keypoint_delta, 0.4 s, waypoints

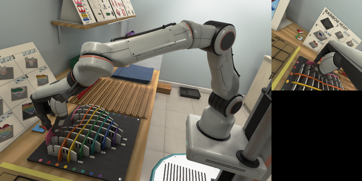R -230 391 433, -6 100 1, -96 -6 29, 0, tips 22 56 176, 23 76 178, 9 65 90, -14 61 80, -31 60 73. Base. Camera 1302, 5 46 89, 99 -12 0

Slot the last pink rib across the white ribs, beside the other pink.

R500521500t502512496i502488495m500500500r500500500l501500500 B500500500
